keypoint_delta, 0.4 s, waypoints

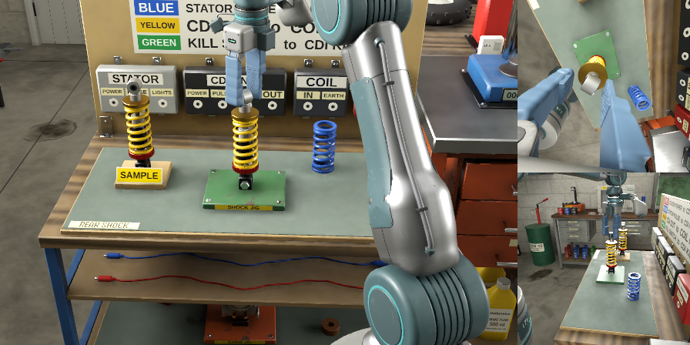R -12 535 1189, 1 100 0, 60 -1 80, 48. Base. Camera 777, 0 52 85, 100 0 0

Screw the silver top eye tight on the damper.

R481501504558498488440500509 B500500500
